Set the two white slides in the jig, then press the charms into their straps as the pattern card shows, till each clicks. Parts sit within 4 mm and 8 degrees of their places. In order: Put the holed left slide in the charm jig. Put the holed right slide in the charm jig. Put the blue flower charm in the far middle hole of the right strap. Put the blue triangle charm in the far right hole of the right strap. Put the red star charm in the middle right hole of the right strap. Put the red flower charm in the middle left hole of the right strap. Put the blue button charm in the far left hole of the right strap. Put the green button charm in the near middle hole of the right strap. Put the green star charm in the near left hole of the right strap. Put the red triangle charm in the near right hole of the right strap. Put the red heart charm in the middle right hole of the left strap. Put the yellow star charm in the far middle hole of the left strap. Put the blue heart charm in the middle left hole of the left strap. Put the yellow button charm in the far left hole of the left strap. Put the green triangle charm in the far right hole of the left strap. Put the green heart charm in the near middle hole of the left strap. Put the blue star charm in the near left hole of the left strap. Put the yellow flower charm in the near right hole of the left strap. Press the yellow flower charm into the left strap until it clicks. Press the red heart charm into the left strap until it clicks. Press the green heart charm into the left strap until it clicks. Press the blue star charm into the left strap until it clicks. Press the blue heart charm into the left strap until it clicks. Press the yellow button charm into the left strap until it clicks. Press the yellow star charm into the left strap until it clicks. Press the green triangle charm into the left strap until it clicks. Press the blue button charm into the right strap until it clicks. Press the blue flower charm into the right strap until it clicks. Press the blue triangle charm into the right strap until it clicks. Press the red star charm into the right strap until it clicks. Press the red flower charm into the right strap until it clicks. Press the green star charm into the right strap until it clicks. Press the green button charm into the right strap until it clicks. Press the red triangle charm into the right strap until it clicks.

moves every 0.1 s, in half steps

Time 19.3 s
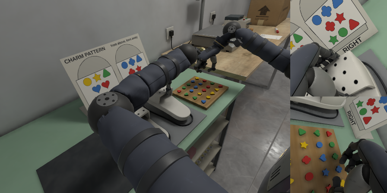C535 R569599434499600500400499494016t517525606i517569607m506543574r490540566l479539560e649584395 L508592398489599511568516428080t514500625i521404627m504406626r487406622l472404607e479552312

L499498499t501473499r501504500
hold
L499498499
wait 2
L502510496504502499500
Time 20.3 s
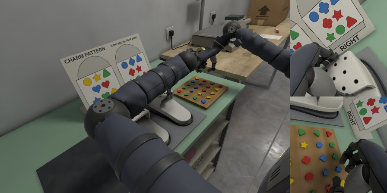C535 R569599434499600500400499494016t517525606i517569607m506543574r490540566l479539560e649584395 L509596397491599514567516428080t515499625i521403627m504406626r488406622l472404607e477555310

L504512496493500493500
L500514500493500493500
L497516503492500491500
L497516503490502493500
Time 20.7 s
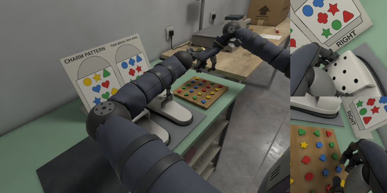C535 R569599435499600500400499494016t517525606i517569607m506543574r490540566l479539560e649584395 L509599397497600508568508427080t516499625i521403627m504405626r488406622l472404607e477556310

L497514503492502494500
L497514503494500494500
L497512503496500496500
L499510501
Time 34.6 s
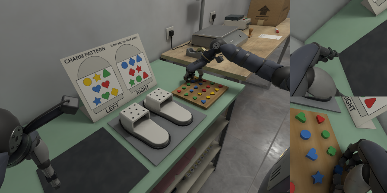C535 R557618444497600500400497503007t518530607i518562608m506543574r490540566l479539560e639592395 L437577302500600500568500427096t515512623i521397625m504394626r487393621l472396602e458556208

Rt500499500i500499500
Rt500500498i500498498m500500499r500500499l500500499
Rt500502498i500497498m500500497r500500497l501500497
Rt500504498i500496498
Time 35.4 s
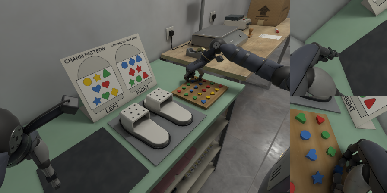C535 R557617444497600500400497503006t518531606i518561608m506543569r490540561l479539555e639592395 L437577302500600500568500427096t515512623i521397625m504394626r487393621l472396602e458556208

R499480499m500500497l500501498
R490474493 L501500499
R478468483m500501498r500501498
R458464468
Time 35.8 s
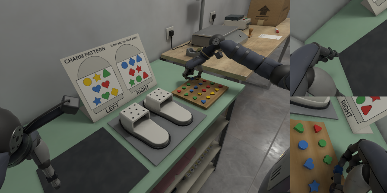C535 R554611441497600500400497503006t518531606i518561608m506544566r490540559l479540553e637591396 L438577302500600500568500427096t515512623i521397625m504394626r487393621l472396602e459556208

R440464455
R429466446
R423468443
R422472442
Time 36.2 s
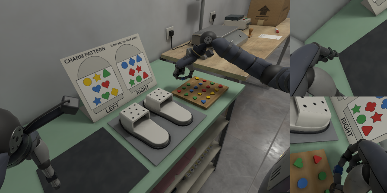C535 R538604430497600500400497503006t518531606i518561608m506544565r490541559l479540553e628591399 L438578302500600500568500427096t515512623i521397625m504394626r487393621l472396602e459556208

R421474440
R421474440
R421476440r499501499l500501499
R422478439
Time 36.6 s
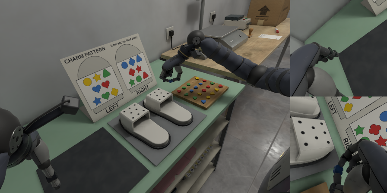C535 R521599417498600500400498503006t518531606i518561608m506544565r490541558l479541553e614591400 L438578302500600500568500427096t515512623i521397625m504394626r487393621l472396602e458556208

R422480439
R428484445
R437488452
R454494467
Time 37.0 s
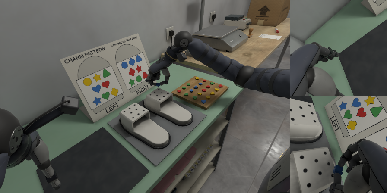C535 R506596406498600500400498503006t518531606i518561608m506544565r490542558l478541552e599589399 L437578302500600500568500427096t515512623i521397625m504394626r487393621l472396602e458556208

R469500477
R485502487
hold
hold
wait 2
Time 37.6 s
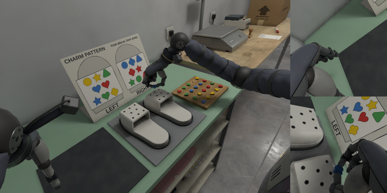C535 R503596404497600500400497503006t518531606i518561608m506544565r490542558l478541552e596589398 L437578302500600500568500427096t515512623i521397625m504394626r487393621l472396602e459556208

hold
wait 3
R499512501500498500500
R497524503500496500500
R499524501
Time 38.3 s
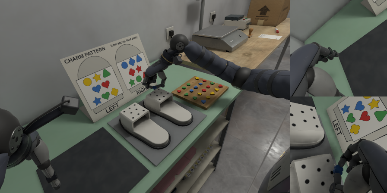C535 R503599404497600500400497501006t518531606i518561608m506544565r490542558l478541552e596590398 L438578302500600500568500427096t515512623i521397625m504394626r487393621l472396602e459556208

R500516500
R500514500
R500514500
hold
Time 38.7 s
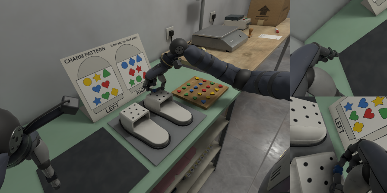C535 R503602405497600500400497501006t518531606i518561608m506544565r490542558l478541552e597592397 L438578302500600500568500427096t515512623i521397625m504394626r487393621l472396602e459556208

hold
hold
hold
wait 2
Ri501496498
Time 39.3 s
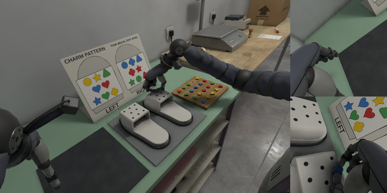C535 R503602405497600500400497501006t518531606i518561608m506544565r490542558l478541552e597592397 L437578302500600500568500427096t515512623i521397625m504394626r487393621l472396602e459556208

Rt500501500i501498499
R500502500t500499500i500501500
Rt500498500i500502500
Rt500496500i499503500
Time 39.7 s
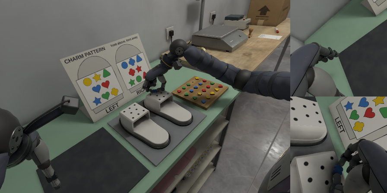C535 R502603405497600500400497501009t518530606i518563608m506544565r490542558l478541552e597592397 L438578302500600500568500427096t515512623i521397625m504394626r487393621l472396602e459556208

Rt499495500i499504500
Ri499506500m500499503r500500502l500499502
Rm500499505l501498503
Rm500500506r500499506l501497503
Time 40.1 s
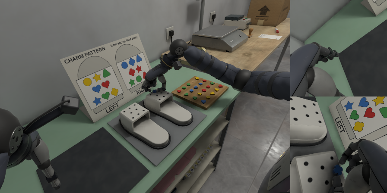C535 R502603405497600500400497501015t517525606i517568608m506543568r490541559l478540554e597592397 L438578302500600500568500427096t515512623i521397625m504394626r487393621l472396602e459556208

Rm500500505l501499504
Rm500500504r500499505l500500504
R501496499r500500502
R501494499r500500502
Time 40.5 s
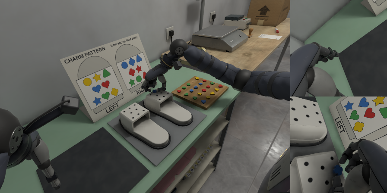C535 R503602404497600500400497501016t517525606i517569608m506543574r490540565l478539559e597592397 L437578302500600500568500427096t515512623i521397625m504394626r487393621l472396602e459556208

R500484500
R501474501l501500501
R520472498
R545476495500498500500
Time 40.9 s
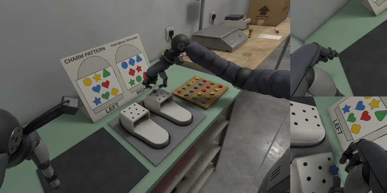C535 R505597404497600500400497501016t517525606i517569608m506543574r490540566l479539560e597590398 L437578302500600500568500427096t515512623i521397625m504394626r487393621l472396602e459556208

R571486493500496500500
R591498491500496500500
R599508488499494499500e596508505
R601512489499494499500
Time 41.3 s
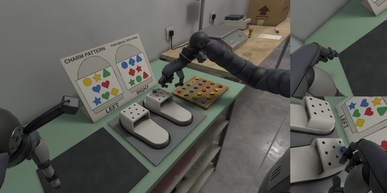C535 R524597402497600500400497497016t517525606i517569608m506543574r490540566l479539560e613592399 L438577302500600500568500427096t515512623i521397625m504394626r487393621l472396602e459556208

R601518489500494500500 L500500500
R599524488500494500500
R598528489499494499500
R594532491499494499500
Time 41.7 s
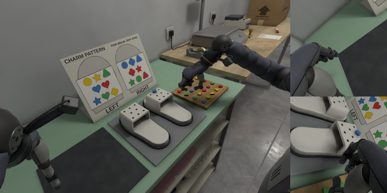C535 R546602399497600501400497493016t517525606i517569608m506543574r490540566l479539560e637592396 L438578302500600500568500427096t515512623i521397625m504394626r487393621l472396602e459556208

R582538490499494499500
R567542491499494499500
R543540495
R523534498500498500500
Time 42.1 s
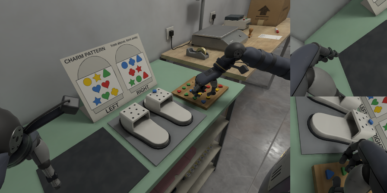C535 R558611397497600500401497490016t517525606i517569608m506543574r490540566l479539560e656588389 L438577302500600500568500427096t515512623i521397625m504394626r487393621l472396602e458556208

R508522500500498500500
hold
hold
hold
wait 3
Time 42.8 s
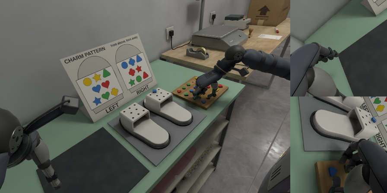C535 R558613397497600500401497489016t517525606i517569608m506543574r490540566l479539560e658588388 L438578302500600500568500427096t515512623i521397625m504394626r487393621l472396602e458556208

hold
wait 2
R501512499
R501524499499498499500
R500524500
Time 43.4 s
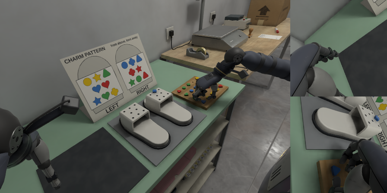C535 R559616397498600500401498488016t517525606i517569608m506543574r490540566l479539560e658588387 L438578302500600500568500427096t515512623i521397625m504394626r487393621l472396602e459556208

R500520500500500500500
R500514500
R500508500
hold
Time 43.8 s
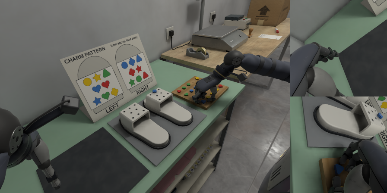C535 R559618397497600500401497488016t517525606i517569608m506543574r490540566l479539560e658589386 L438578302500600500568500427096t515512623i521397625m504394626r487393621l472396602e458556208

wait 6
Rt501505500i501495500
hold
hold
Ri500495500
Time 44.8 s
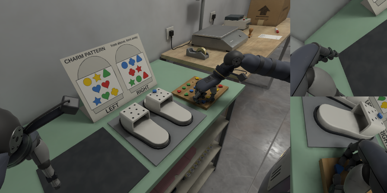C535 R559618397497600500401497488009t518529606i518565608m506543574r490540566l479539560e658589386 L438578302500600500568500427096t515512623i521397625m504394626r487393621l472396602e458556208

Ri500495500
Rt499501500i500495500
Rt499499500i500499500
Rt500502499i501498499m500500498r500500498l500500498
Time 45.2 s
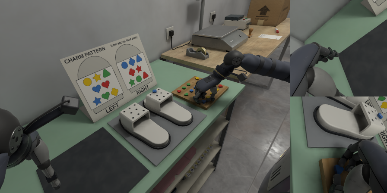C535 R558618397497600500401497488008t517529606i518561608m506543574r490540566l479539560e658589386 L437578302500600500568500427096t515512623i521397625m504394626r487393621l472396602e458556208

Rm500500497r500500497
Rt501504499i501496499m500500497l501500497
R500500500m500500497r500500497l501500497
R500496500t500502499i500497499m500500497r500500497
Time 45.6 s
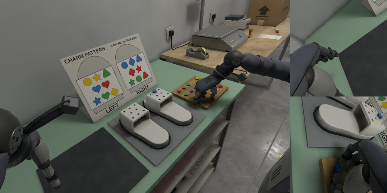C535 R559618397497600500401497488006t518531606i518562608m506543570r490540562l479539556e658589386 L438578302500600500568500427096t515512623i521397625m504394626r487393621l472396602e458556208

R500492500m500500497l500501498
R500486500t500501499r500501498
R497480500
R489470503
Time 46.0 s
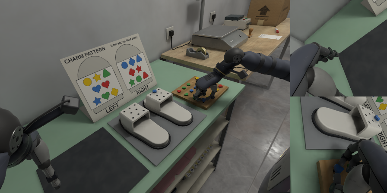C535 R558615397498600500401497488006t518531606i518562608m506543568r490541560l479540555e658589387 L438577302500600500568500427096t515512623i521397625m504394626r487393621l472396602e459556208

R473464507
R450458512
R432454516
R419454517
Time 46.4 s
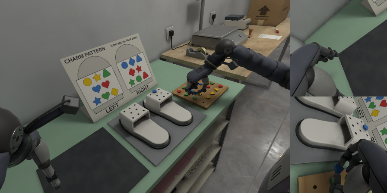C535 R547605400498600500401498488006t518531606i518562608m506543568r490541560l479540555e644592393 L438577302500600500568500427096t515512623i521397625m504394626r487393621l472396602e459556208

R413458519
R410462519
R409464518
R408468519
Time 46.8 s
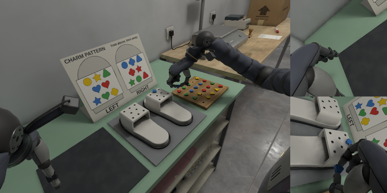C535 R527597405498600499401498488006t518531606i518562608m506543568r490541560l479540555e621592399 L438577302500600500568500427096t515512623i521397625m504394626r487393621l472396602e458556208

R409474521
R418484518i500496498
R430492514
R453506512t499502499i501495497m500501499r500501499l500501499
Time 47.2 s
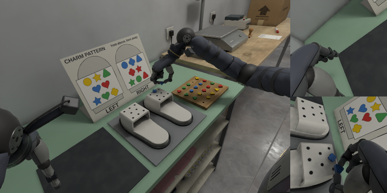C535 R510594408498600499401498488006t518531606i518562608m506543568r490541560l479540555e602588400 L437578302500600500568500427096t515512623i521397625m504394626r487393621l472396602e458556208

R473512507i501495498m500501498r500501498
R489510503
Rl500500499
hold
hold
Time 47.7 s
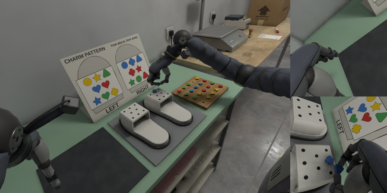C535 R508596409498600500401498488007t518531606i518562608m506544566r490542558l478541553e599588399 L437578302500600500568500427096t515512623i521397625m504394626r487393621l472396602e459556208

R501500501
hold
hold
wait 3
R500512500500496500500
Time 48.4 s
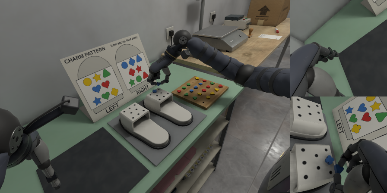C535 R508596409497600500401497488007t518531606i518562608m506544566r490542558l478541553e599588399 L437578302500600500568500427096t515512623i521397625m504394626r487393621l472396602e458556208

R499522501500494500500
R499522501
R499516499500498500500
R500514500
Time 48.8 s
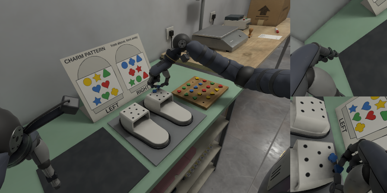C535 R508600409498600500401498486007t518531606i518562608m506544566r490542558l478541553e600590399 L437578302500600500568500427096t515512623i521397625m504394626r487393621l472396602e458556208

R500514500
hold
hold
hold
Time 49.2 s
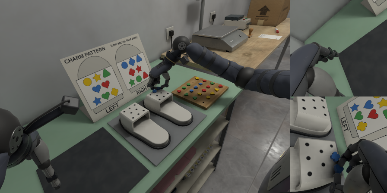C535 R508602409498600500401498485007t518531606i518562608m506544566r490542558l478541553e600591398 L438578302500600500568500427096t515512623i521397625m504394626r487393621l472396602e458556208

hold
hold
hold
Rt500501500i500498499
